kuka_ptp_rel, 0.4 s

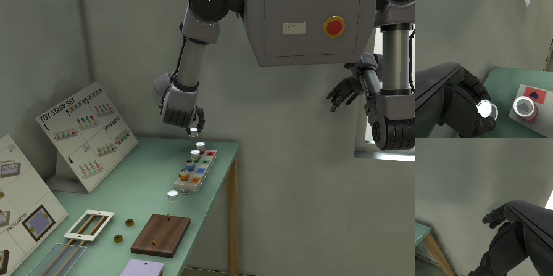R joints -23 0 137 21 -70 25, 361 -178 232, 10 57 -81, 98 -19 -1, 96, tips 15 -12 123, 26 105 124, 5 106 125, -16 106 122, -40 102 103. L joints 9 18 88 46 -74 -53, 491 305 99, 0 0 -100, -64 77 0, 25, tips 14 -25 124, 22 -64 125, 5 -67 125, -11 -41 59, -27 -38 54. Torso joints 570. Base. Camera -1129 215 759, 92 2 -39, 1 -100 -4

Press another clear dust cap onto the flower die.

L: PTP_REL {A1 -18.39, A2 7.64, A3 17.48, A4 4.60, A5 5.81, A6 5.78}
L: GRIP(10.5)
L: SET_ring({ring_x -0.2, ring_y -1.0, ring_z -2.1})
L: SET_little({little_x -0.1, little_y -1.3, little_z -2.7})
